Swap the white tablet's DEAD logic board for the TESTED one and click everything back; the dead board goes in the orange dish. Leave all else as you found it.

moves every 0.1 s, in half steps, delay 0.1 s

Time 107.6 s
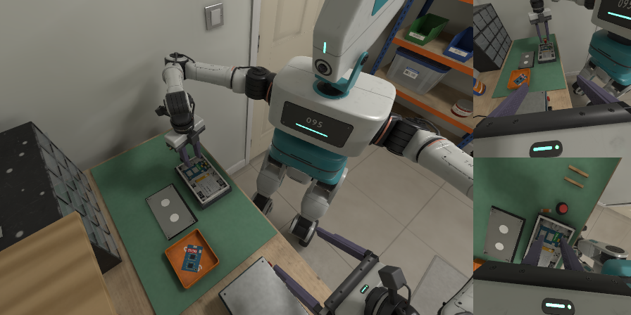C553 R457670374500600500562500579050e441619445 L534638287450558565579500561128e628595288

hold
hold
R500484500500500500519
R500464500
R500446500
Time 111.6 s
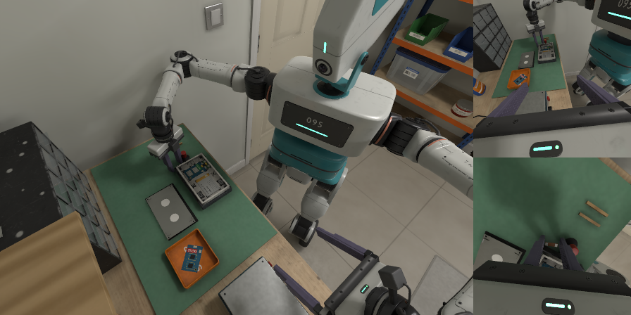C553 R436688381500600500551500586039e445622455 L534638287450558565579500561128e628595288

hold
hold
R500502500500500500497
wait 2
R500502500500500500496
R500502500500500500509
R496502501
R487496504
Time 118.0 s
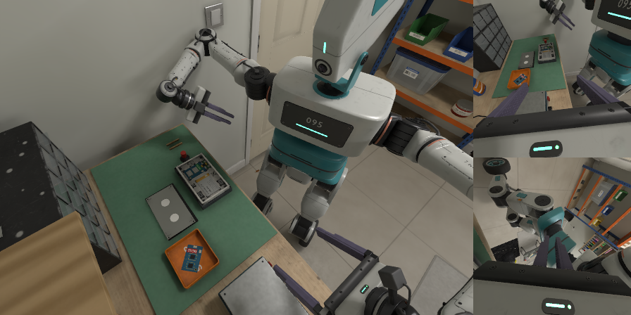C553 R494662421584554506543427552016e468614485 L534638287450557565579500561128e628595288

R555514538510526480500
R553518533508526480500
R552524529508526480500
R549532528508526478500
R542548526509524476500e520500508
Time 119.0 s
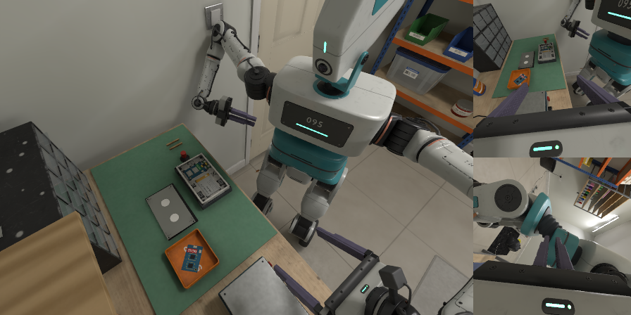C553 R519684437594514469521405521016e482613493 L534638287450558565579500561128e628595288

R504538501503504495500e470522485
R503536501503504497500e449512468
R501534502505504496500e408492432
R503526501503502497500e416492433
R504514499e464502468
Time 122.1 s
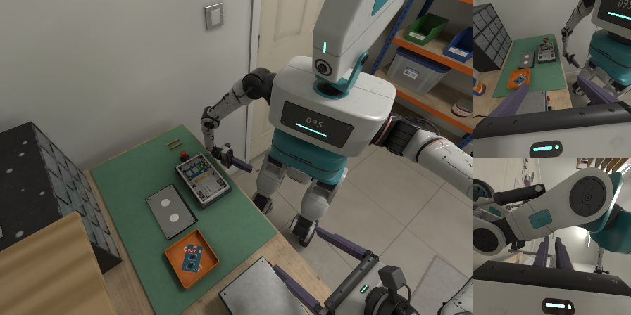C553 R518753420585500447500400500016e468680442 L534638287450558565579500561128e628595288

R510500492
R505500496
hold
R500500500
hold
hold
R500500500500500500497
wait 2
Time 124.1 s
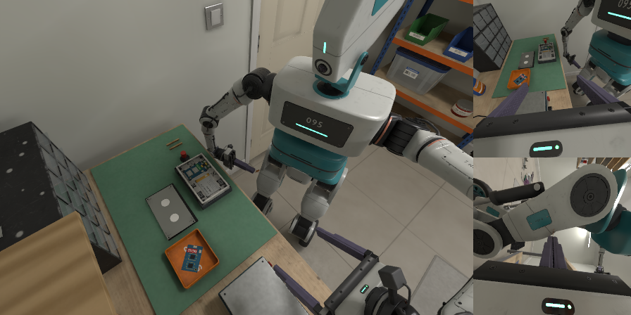C553 R520753418585500447500400500001e467679442 L534638287450558565579500561128e628595288

R495496504508500512540
R498498501503500503540
R500498500500500500540
R500500500500500500540
R500500500500500500540
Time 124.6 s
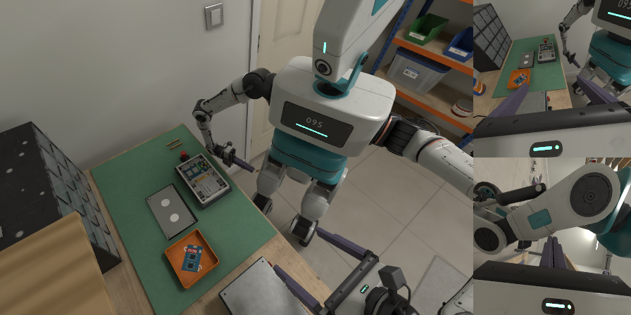C553 R520752418585509447508400495001e460672444 L534638287450558565579500561128e628595288

R500500500500500500540
R504500499500500500540
R505500496500500500540
R505500496500500500540
R504500499500500500540
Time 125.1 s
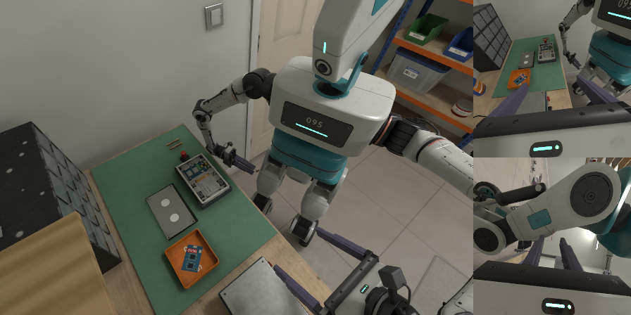C553 R520752418585509447508400495041e460672444 L534638287450558565579500561128e628595288

R502500499500500500540
R500500500500500500540e499502492
R500500500500500500540
R500500500500500500537
R500500500
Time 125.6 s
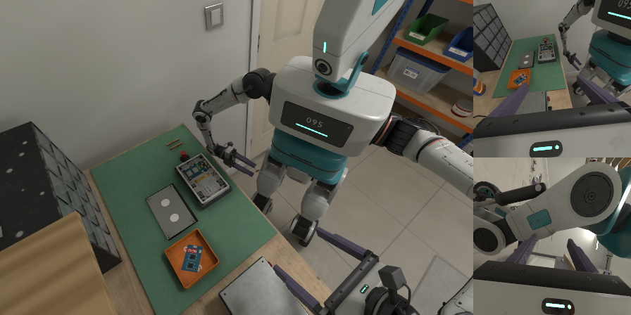C553 R521752418585509447508400495081e460672443 L534638287450558565579500561128e628595288

hold
hold
hold
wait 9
R503500497
R505500496
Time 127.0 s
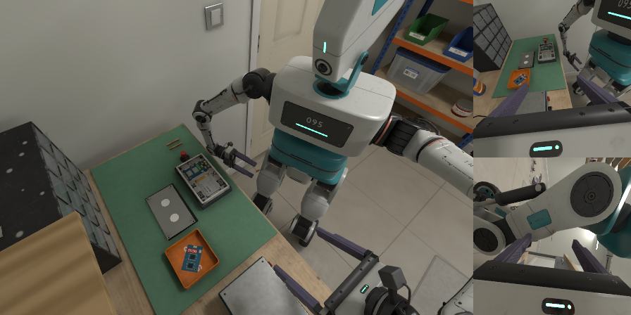C553 R521752418585509447508400495108e460672443 L534638287450558565579500561128e628595288

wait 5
R500500500500500500497
R500500500500500500496
hold
hold
R500500500500500500497
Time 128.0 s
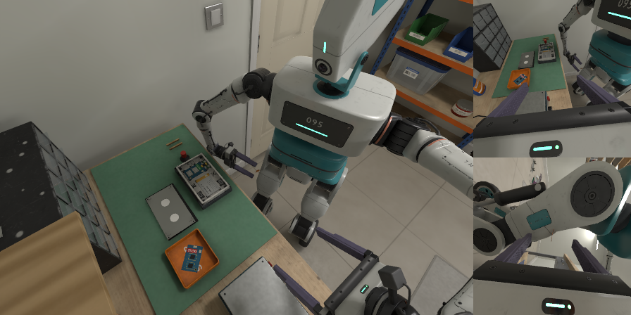C553 R521752417585509447508400495104e460672443 L534638287450558565579500561128e628595288

hold
R500500500500500500497
hold
R500500500500500500497
hold
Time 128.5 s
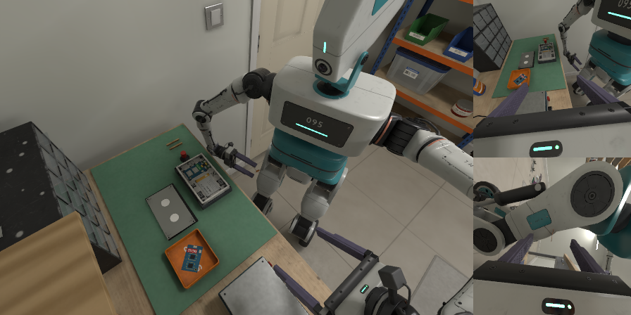C553 R521752417585509447508400495098e460672443 L534638287450558565579500561128e628595288

R500500500500500500497
hold
R500500500500500500497
hold
R500500500500500500497
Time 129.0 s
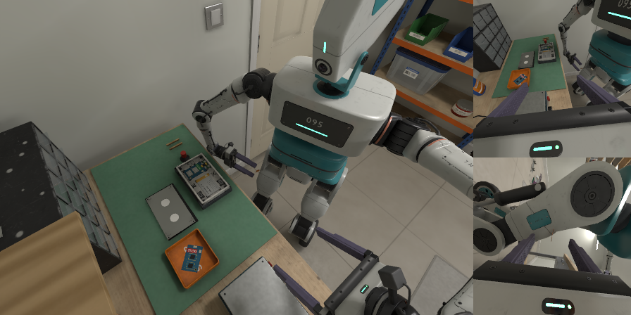C553 R521752417585509447508400495089e460672443 L534638287450558565579500561128e628595288

hold
R500500500500500500497
hold
R500500500500500500497
hold
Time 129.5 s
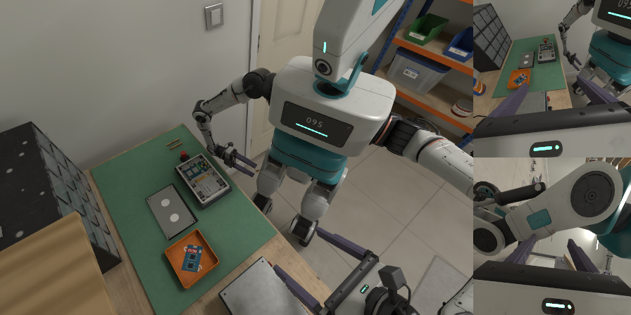C553 R521752417585509447508400495083e460672443 L534638287450558565579500561128e628595288

R500500500500500500497
hold
R500500500500500500497
hold
R500500500500500500497
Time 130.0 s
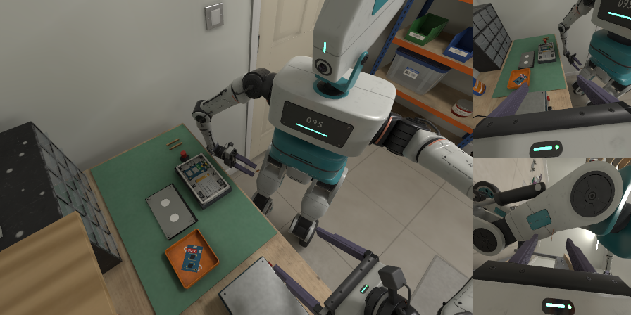C553 R521752417585509447508400495074e460672443 L534638287450558565579500561128e628595288

hold
R500500500500500500497
hold
R500500500500500500497
hold
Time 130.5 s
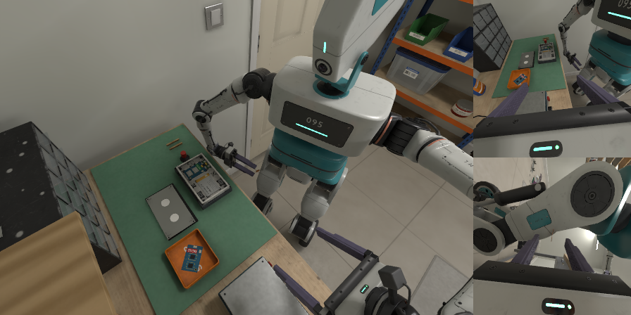C553 R521752417585509447508400495068e460672443 L534638287450558565579500561128e628595288

R500500500500500500497
hold
R500500500500500500497
hold
R500500500500500500497
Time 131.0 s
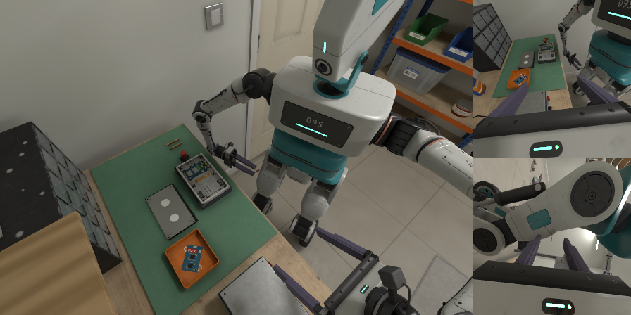C553 R521752417585509447508400495059e460672443 L534638287450558565579500561128e628595288

hold
R500500500500500500497
hold
R500500500500500500497
hold
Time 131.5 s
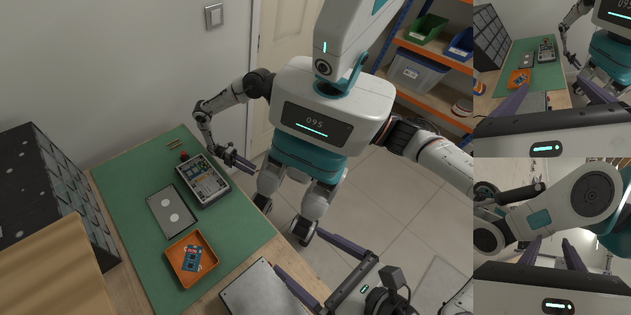C553 R521752417585509447508400495053e460672443 L534638287450558565579500561128e628595288

R500500500500500500497
hold
R500500500500500500497
hold
R500500500500500500497
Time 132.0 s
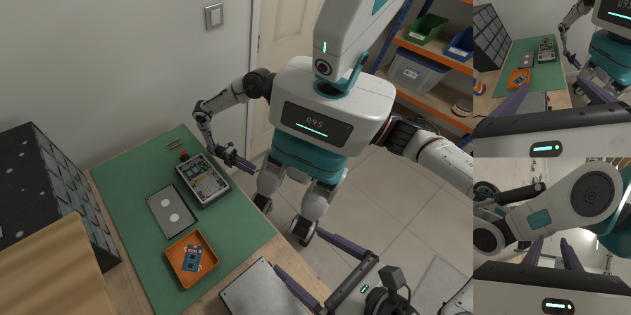C553 R521752417585509447508400495044e460672443 L534638287450558565579500561128e628595288

hold
R500500500500500500497
hold
R500500500500500500497
hold
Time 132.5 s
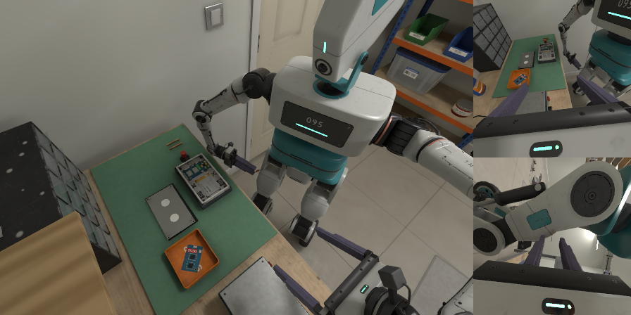C553 R521752417585509447508400495038e460672443 L534638287450558565579500561128e628595288

R500500500500500500497
hold
R500500500500500500497
hold
R500500500500500500497
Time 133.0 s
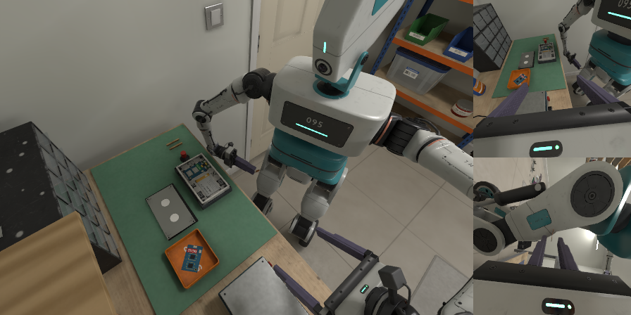C553 R521752417585509447508400495029e460672443 L534638287450558565579500561128e628595288

hold
R500500500500500500497
hold
R500500500500500500497
hold
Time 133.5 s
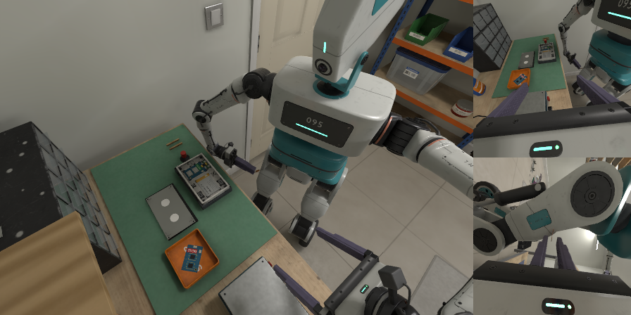C553 R521752417585509447508400495023e460672443 L534638287450558565579500561128e628595288

R500500500500500500497
hold
R500500500500500500497
hold
R500500500500500500497
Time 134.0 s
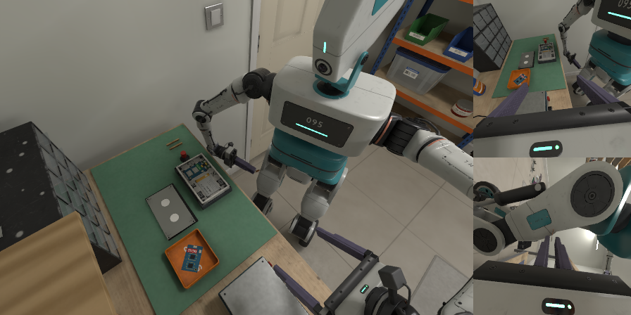C553 R521752417585509447508400495014e460672443 L534638287450558565579500561128e628595288

hold
R500500500500500500497
hold
R500500500500500500497
hold
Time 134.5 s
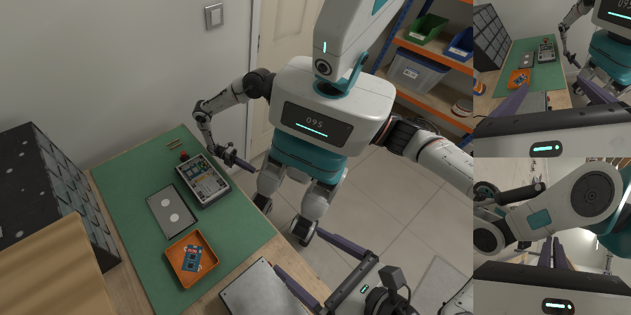C553 R521752417585509447508400495006e460672443 L534638287450558565579500561128e628595288

hold
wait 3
R498496501
R496492501
R495488504
R495488504
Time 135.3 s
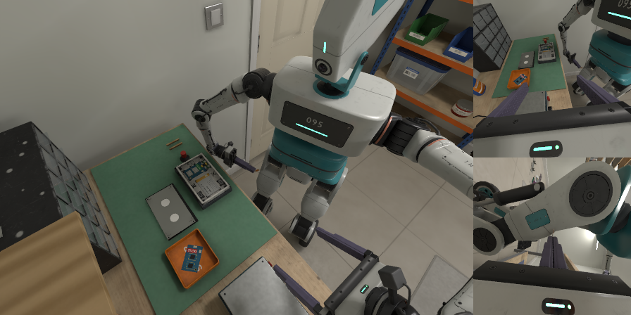C553 R521751417585509447508400495001e460671443 L534638287450558565579500561128e628595288

hold
hold
hold
R501488508
R504476518
R504466524
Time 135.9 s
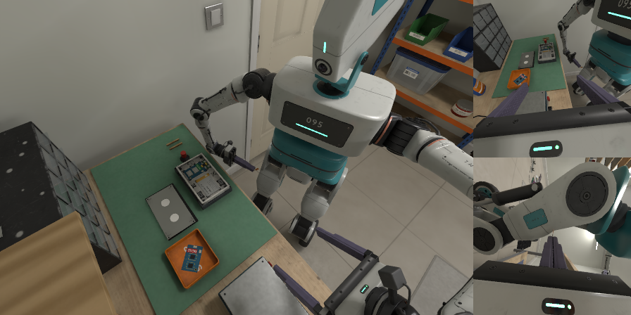C553 R520749419585509447507400495001e458668444 L534638287450558565579500561128e628595288

R504456526
R504446530
R503438535
R501426535
R501414535497498499500
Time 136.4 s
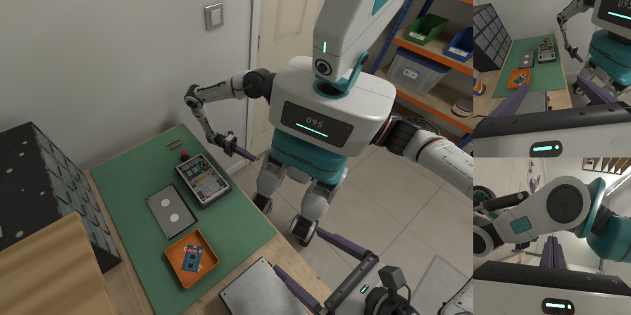C553 R521736426584509447508400495001e452656452 L534638287450557565579500561128e628595288

R498406532494494500500
R495404529489488504500
R496404527481480506500
R497406522477476508500
R496406518480476509500
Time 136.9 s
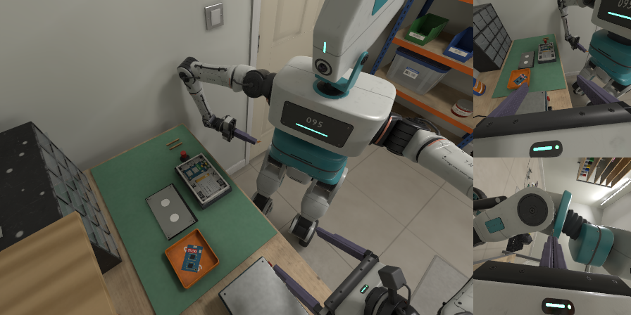C553 R521710435588509454512401504001e449630463 L534638287450557565579500561128e628595288

R494406513483478512500
R491404505486482515500
R486402496491484518500
R479406488492484520500
R472414486492482522500
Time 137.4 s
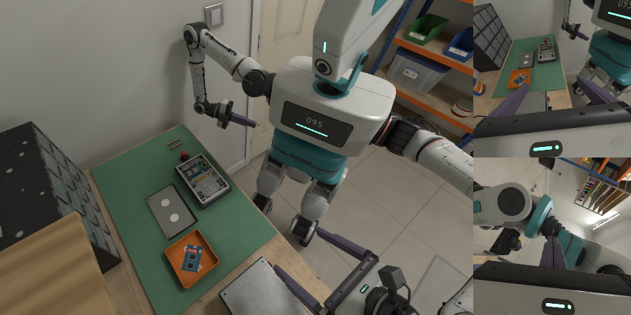C553 R519684437594517470524405521001e461600474 L534638287450558565579500561128e628595288

R465430482492478522500
R457444479492476522500
R451456472492476522500
R447466469492474522500
R446476465490474520500
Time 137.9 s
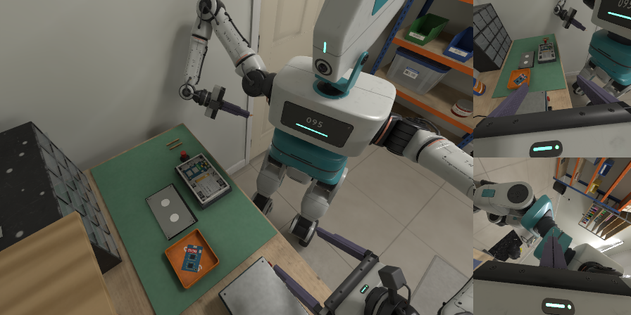C553 R509666432592537488539414534001e475583477 L534638287450558565579500561128e628595288

R443484462489474518500
R441488456487474519500
R441488450486474522500
R444490447484478522500
R446492444482482523500
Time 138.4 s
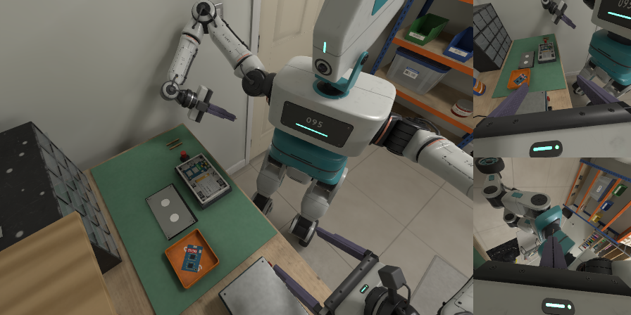C553 R495662422585553505543426551001e467589475 L534638287450558565579500561128e628595288

R445492438480486523500
R447492436479488526500
R449492437477492527500
R451492436477496525500
R448494433480498522500
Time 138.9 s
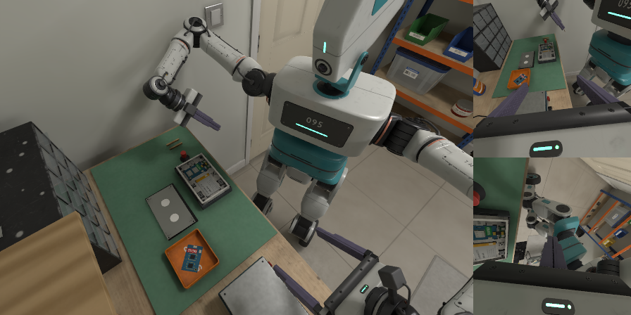C553 R478659404566575505550451571001e458600471 L534638287450558565579500561128e628595288

R440496429486500515500
R434500429494504506500
R433504432498508501500e447636410
R432510434503516497500e463598407
R428510436507522496500e473542418
